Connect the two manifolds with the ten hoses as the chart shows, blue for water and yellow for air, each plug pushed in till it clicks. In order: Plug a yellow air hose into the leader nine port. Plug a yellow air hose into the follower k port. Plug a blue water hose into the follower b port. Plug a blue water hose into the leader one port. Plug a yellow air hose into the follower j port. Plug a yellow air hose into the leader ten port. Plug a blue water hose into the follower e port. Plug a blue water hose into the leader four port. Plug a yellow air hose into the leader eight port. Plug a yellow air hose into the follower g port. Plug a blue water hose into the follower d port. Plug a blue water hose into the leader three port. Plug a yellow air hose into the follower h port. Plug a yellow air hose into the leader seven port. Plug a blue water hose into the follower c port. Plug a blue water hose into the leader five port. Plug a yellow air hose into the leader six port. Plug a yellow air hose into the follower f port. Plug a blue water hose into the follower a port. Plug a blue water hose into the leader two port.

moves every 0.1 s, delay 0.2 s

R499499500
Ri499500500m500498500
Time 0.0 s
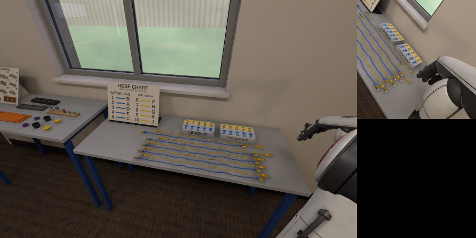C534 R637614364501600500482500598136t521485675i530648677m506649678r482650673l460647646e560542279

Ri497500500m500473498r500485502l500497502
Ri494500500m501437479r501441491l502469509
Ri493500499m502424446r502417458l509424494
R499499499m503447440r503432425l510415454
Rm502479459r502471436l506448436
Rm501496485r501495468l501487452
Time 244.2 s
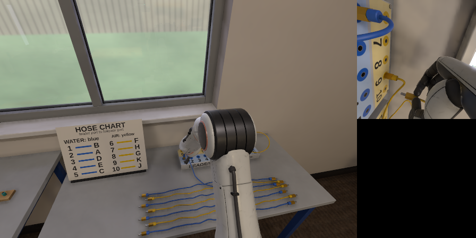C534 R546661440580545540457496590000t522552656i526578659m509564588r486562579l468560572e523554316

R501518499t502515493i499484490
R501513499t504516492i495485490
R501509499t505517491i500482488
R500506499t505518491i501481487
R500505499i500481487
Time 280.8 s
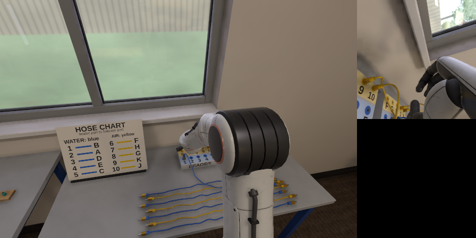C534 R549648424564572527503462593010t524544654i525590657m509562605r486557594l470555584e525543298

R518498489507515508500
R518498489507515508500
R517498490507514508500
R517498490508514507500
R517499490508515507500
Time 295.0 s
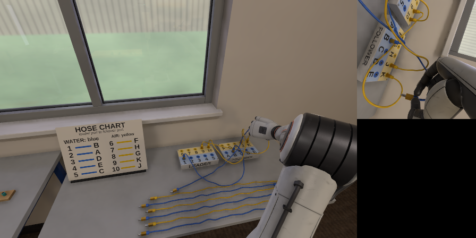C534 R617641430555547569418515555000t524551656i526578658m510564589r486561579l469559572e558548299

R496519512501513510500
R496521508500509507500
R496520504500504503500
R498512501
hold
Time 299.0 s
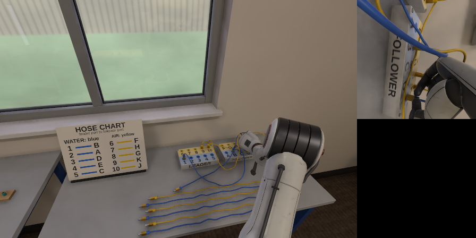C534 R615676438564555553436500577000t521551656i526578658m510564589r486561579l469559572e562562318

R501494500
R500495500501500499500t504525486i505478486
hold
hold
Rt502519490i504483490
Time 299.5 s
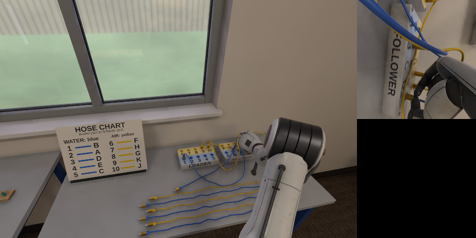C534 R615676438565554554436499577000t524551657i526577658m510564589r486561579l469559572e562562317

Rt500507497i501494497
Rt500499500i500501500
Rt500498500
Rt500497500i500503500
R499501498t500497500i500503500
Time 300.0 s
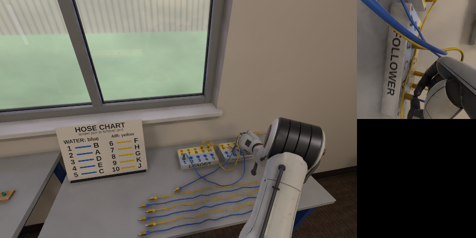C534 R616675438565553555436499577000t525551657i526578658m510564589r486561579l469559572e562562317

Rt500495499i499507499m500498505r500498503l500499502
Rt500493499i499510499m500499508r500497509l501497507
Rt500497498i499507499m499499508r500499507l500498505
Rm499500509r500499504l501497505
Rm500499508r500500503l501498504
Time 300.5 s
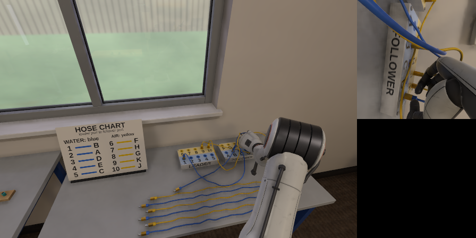C534 R616675438565553555436499577008t524544656i525586657m510563593r486558583l469558575e562562317

Rm500500503l501498504
Rm500500503r500500503l501500503
R496495496m500500503r500500503
R492491493r500500503l500501502
R487485489
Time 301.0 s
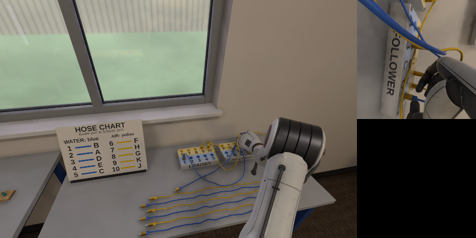C534 R616675438565553554436499577011t524544654i525589657m509562603r486558590l470554582e562562317

R485482484r500499502
R490483478499499499500
R498488475498498497500
R501491474498496492500
R501492475497493487500
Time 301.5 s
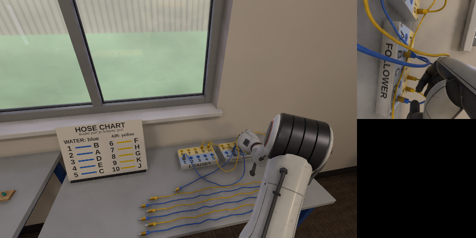C534 R610668431565553555435500576010t524544654i525589657m509562605r486557594l470555584e558554310

R500492476496491485500
R500492477495491484500
R498493479496491484500
R497493479496491484500
R497494480496491485500
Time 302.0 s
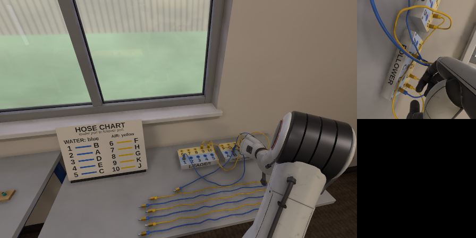C534 R610663418568541561428520567010t524544654i525589657m509562605r486557594l470555584e555548301

R496493481496490485500
R493493483497490485500
R491494485497490485500
R490495487497490486500
R488495489497490486500
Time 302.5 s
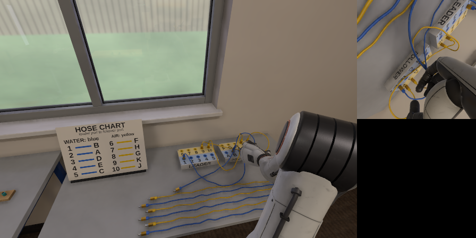C534 R607659408565525572427545551010t524544654i525589657m509562605r486557594l470555584e552544293

R487496491498489486500
R486497493498488486500
R485498494498488487500
R485498495498488487500
R485499495498488487500
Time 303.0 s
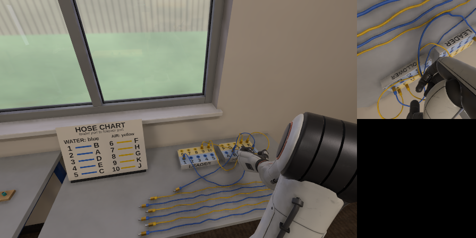C534 R600656403553512584433567533010t524544654i525589657m509562605r486557594l470555584e549541288

R486499495499488487500
R486499495499488486500
R486499495499488486500
R485499496500488487500
R486499496500488487500
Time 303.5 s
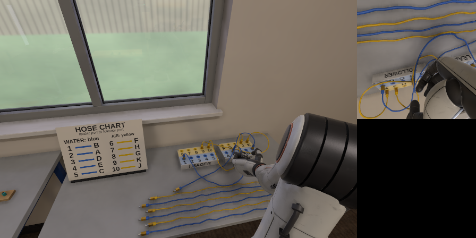C534 R591655401535503594447583517010t524544654i525589657m509562605r486557594l470555584e548540286

R486500496500488487500
R486499496500488487500
R486500495500487487500
R487500495500487487500
R487500496501488487500
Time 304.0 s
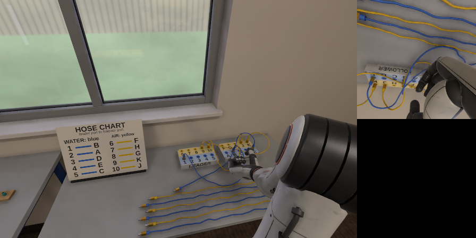C534 R582655399512497599467594507010t524544654i525589657m509562605r486557594l470555584e547540284

R487499496501488487500
R487499496501487487500
R487499496502487487500
R487500496502487487500
R487500496502487487500
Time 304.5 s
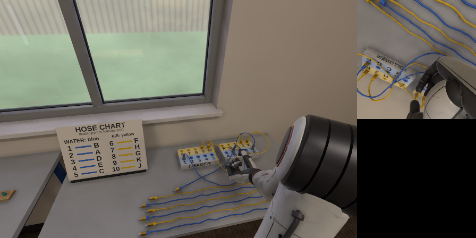C534 R573655397487496599491600503010t524544654i525589657m509562605r486557594l470555584e546539283

R487500496502487487500
R487500497502488488500
R487499497503487488500
R487499496503487488500
R488500496503487488500
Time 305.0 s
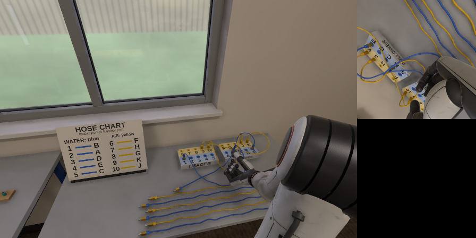C534 R565655395462499593515599508010t524544654i525589657m509562605r486557594l470555584e546539283

R487500497503487487500
R488499497504487487500
R488499497504487488500
R488499497504487488500
R487499497504487489500
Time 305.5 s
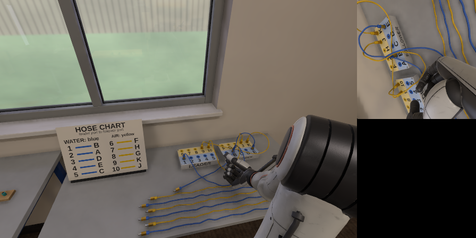C534 R557655392441505581535592520010t524544654i525589657m509562605r486557594l470555584e546539283

R488499497504487489500
R488500497504487488500
R488500497505487488500
R488499497505486489500
R488499497505486489500
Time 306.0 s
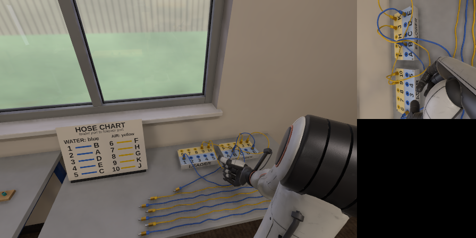C534 R550656390426514566546581535010t524544654i525589657m509562605r486557594l470555584e546539283

R488499497505486489500
R487500497505487489500
R487500498505487489500
R488500498506486490500
R488500497506486490500
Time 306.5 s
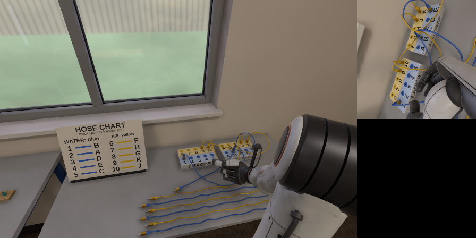C534 R542657388416526547551566555010t524544654i525589657m509562605r486557594l470555584e545539284

R488500497506486490500
R487500497506486490500
R487501498506487490500
R487501498506487490500
R487501497506486491500
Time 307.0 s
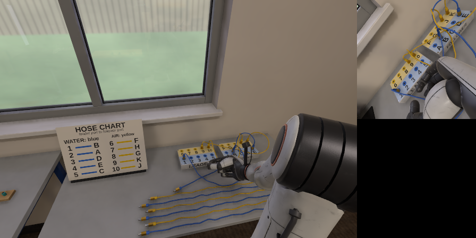C534 R535658385412539528546549574010t524544654i525589657m509562605r486557594l470555584e545539285

R487501497506485491500
R487502497506486491500
R487503497506486491500
R487503498506485492500
R487504498507485492500
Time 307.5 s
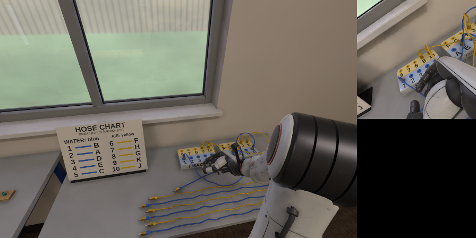C534 R528660383417555508529530591010t524544654i525589657m509562605r486557594l470555584e544539286

R487505497507485492500
R487505497506485492500
R486506497506485492500
R487507497506485493500
R487508497506485493500
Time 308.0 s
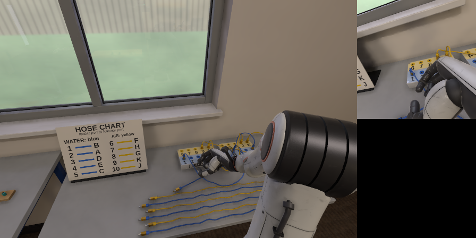C534 R521663381427568493505516599010t524544654i525589657m509562605r486557594l470555584e543540289

R487509498507485493500
R487511497507485494500
R487512497506484494500
R487513496506484494500
R488513496505485495500
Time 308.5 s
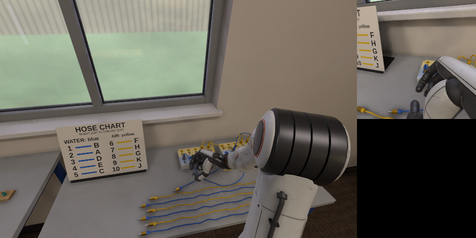C534 R515669379441579483478505597010t524544654i525589657m509562605r486557594l470555584e543542295

R493508498503491497500
hold
R501499499
hold
hold
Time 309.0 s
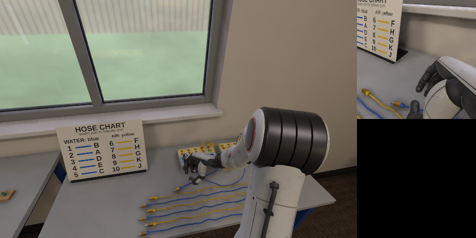C534 R510675378452584477458501591010t524544654i525589657m509562605r486557594l470555584e542544300

hold
R495507498501499500500
R492513496501497499500
R493511496
hold
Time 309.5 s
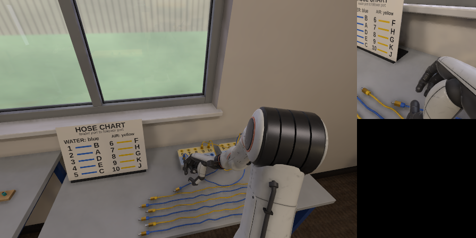C534 R509677377452585477457500590010t524544654i525589657m509562605r486557594l470555584e542545300

hold
hold
hold
hold
R495507497500499500500
R490516494500498500500
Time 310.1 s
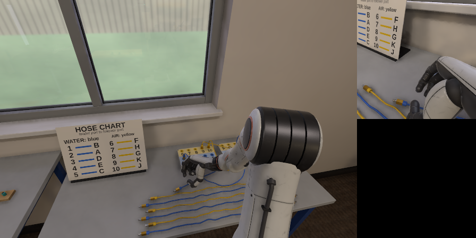C534 R508679377453585477456500590010t524544654i525589657m509562605r486557594l470555584e542546302

R488520493500498500500
R489518493
R490516494
R492513495
R495510496
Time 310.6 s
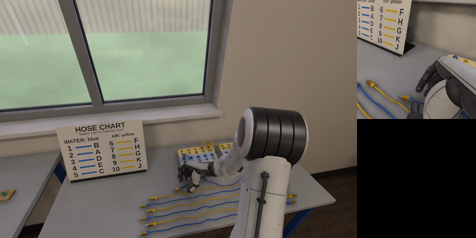C534 R503687374453585475454501589010t524544654i525589657m509562605r486557594l470555584e541548307

R498508497
hold
R500501499500499500500
hold
hold
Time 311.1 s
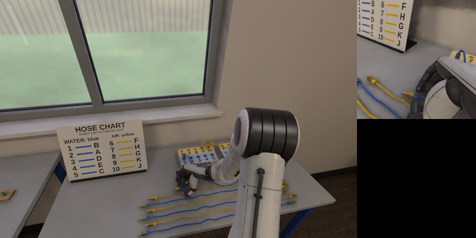C534 R501692373453585475454500589010t524544654i525589657m509562605r486557594l470555584e541551311

hold
hold
Rt500501501
R501499500
hold
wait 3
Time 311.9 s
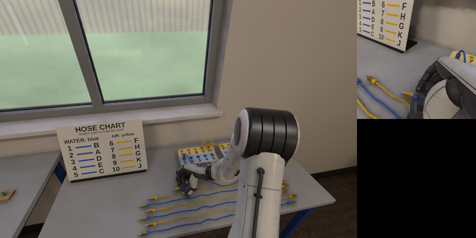C534 R501692373454585475453501588009t525545655i525589657m509562605r486557594l470555584e541551311

hold
hold
R499500499
R498500500
hold
hold
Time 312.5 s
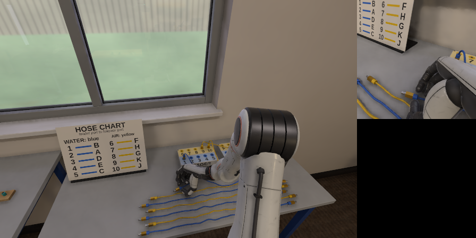C534 R501692373454585475453500588009t525545655i525589657m509562605r486557594l470555584e541551311

R500499499
Rt500499499
hold
Rt500503500i500497500
Rt500505500i501495500
Ri501495500
Rt500503500i501495500
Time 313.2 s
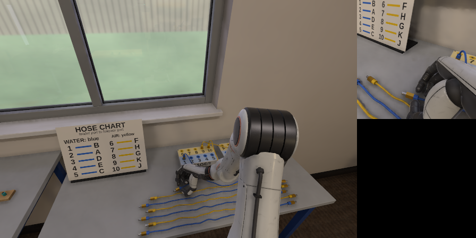C534 R500692373454585475453500588009t524545654i525589657m509562605r486557594l470555584e540551311

Rt500502500i500495500
Rt500502500i500495500
Rt500503500i500495500
Rt500504500i501494500
Rt500500499i500499499
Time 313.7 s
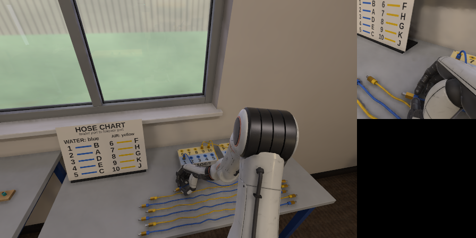C534 R500692373454585475453500588000t524550655i526581657m509562605r486557594l470555584e540551311

Rt501507496i502492495m500500498r500500498l501500499
Rt502515492i503485490m500499495r500500496l501501496
Rt503521489i504480487r500500496
R500499499m500500495r500500496l501501496
R500496499t503522489i504479487m500500495r500500496l501501497
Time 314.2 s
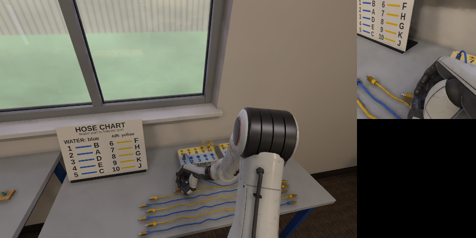C534 R500692373454585475453500588000t524551654i526579657m509561602r486557591l470556582e540551311

R500493499t503518491i503483490r500500496l501501497
R500491499t502513494i502487493m500500496r499501496l500501497
R500488500t502509496i500489494m500500496r499501496l500500497
R501484500t502510495i499489493m500500496r500501496l500501497
R501481499t503511495i501488493m500500496r500501496l500501497
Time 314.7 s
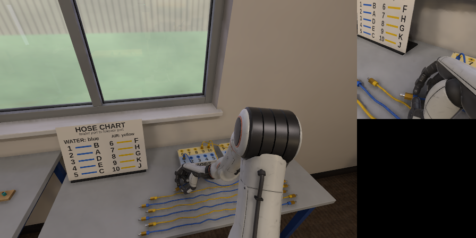C534 R500690373454585475453500588000t524552655i529579658m509561596r486557586l470558577e540550309

R500480499i502487492m500501497
R500482499t504514493i503485491m500502498r499502498l500501498
R500489500t503516492i503484490
R500495500500500501500t503517491i502483489m500502499r499502499
Rm500501499r500502499
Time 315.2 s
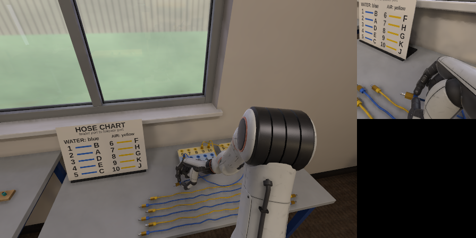C534 R501680373454585475453500588000t524552655i527578658m509563590r486559580l469559573e539545302

hold
Rt504520490i496481487
Rt503515493i496488493
Rt504516493i499485492
Ri503484491
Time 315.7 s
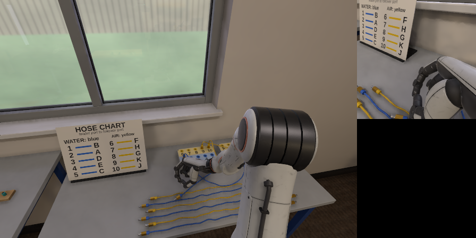C534 R500679373453585475453500588000t523559651i529572654m509564589r486561579l469559572e539545301

Rt505517492i503483490
Ri504483489
R501500498t505516492i503484490m500500501l500500501
R505499496500498500500t504505496i501495495m500499506r500498503l500500503
R508498494500496500500t503491501i499511500m500496509r500497509l502496506
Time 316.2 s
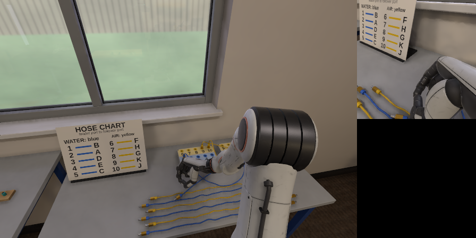C534 R500679373453585475453500588000t522559652i527572655m509564589r486561579l469559572e539545301

R508498494500496500500t502484504i498519502m499498513l501496510
R507499493500496500500t501485504l500498505
R508499493500495500500t500492501m500501506r500500503l500500502
R509498493500495500500i499502500m500501503r500500503l501500503
R508499493500496500500l501500502
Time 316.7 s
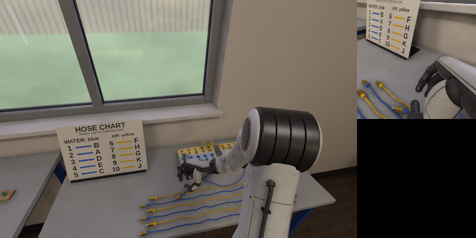C534 R504679370455585472448500585011t524544655i525590657m509561603r486558588l469556581e540545301

R506499494500497500500t500501500r500500503l501500503
R504499497499498500500
Rr500499502
hold
hold
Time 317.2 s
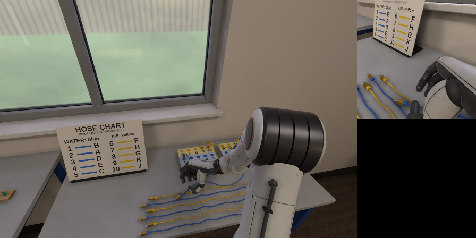C534 R508679367457585470443500582012t524543655i525591657m509562605r486558593l470555584e542545301

R495508496500499500500
R491516493500498500500
R490520492500498500500
R491518493501499500500
R492516493501499500500
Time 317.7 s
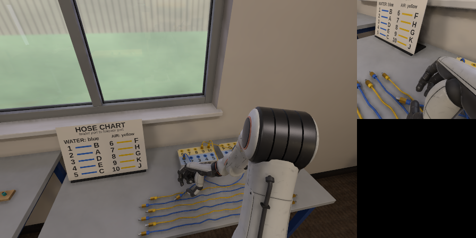C534 R505683366457585468441501581012t524544655i525591657m509562605r486557594l470556585e542547304

R493513493
R495511495
R498508498
R500504499
Ri500499500
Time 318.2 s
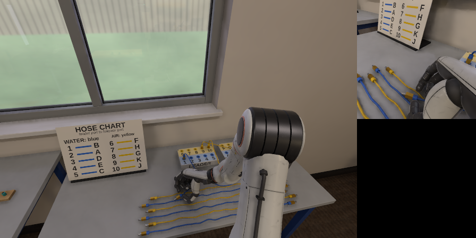C534 R501691363458585468440500580012t524544655i525591657m509562605r486557594l470556585e542550309

Rt500501500
Ri500498500
Rt500502500i500497500
Rt500504500i500495500
Ri500495500
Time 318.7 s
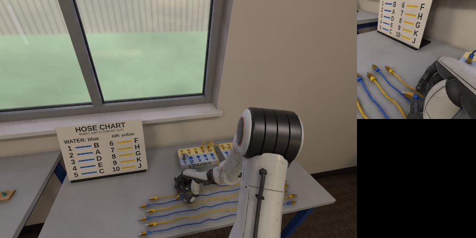C534 R501692363458585468440500580011t524544654i525590657m509562605r486557594l470556585e542550310

Rt500503500i501495500
Rt500503500i501494500
Ri501494500
Rt500503500i500494499
Rt500503500i500494499
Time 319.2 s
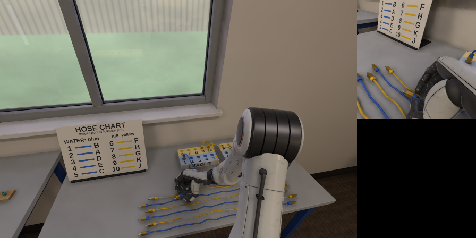C534 R502692363458585468440500580003t525548655i526583657m509562605r486557594l470556585e542550310

Rt500504500i501494500
Rt500499500i500499500
Rt501508497i502492496m500500498r500500498l500500498
Rt502516492i503485490m500500495r500500496l500500496
Rt502518491i503483490r500500496l501500496
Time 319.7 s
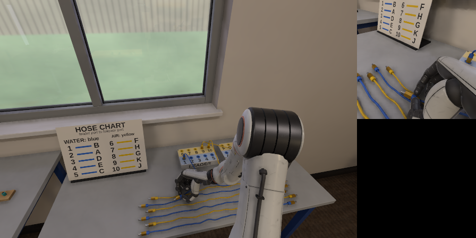C534 R502692363458585468440500580000t525550655i526578657m509562605r486557593l470556585e542550310

R500497499t502518491m500500495r500500496l501501496
R499494499m500500496r500500496l501501496
R500490500m500500496r500501496
R500487500t502518491m500500496r500501496l500501497
R500484499m500500496r500501496l500501497
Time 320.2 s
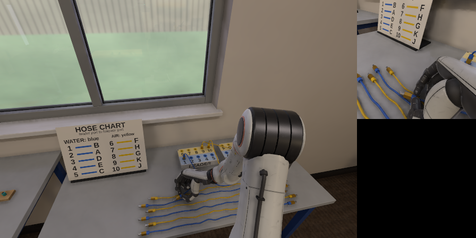C534 R501690363458585468440500580000t524551655i527578657m509562597r486557587l470557578e542550309

R500481499m500500496r499501496l500501497
R500480500t503519490i503482489m500501496r499501497l500501497
R500482500t503521489i503480487r499502498l500501498
R500489499t503522488i504479487m500502498r500502498l500501498
Rl500501499
